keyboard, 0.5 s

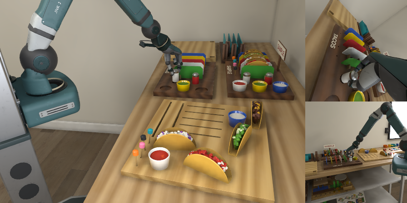R 79 419 1081, 11 99 -12, 75 0 66, 15, tips 15 26 124, 16 66 125, 7 45 64. Base. Camera 495, -3 46 89, 100 6 0

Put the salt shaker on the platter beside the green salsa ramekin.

> d1 f6 q1 x15
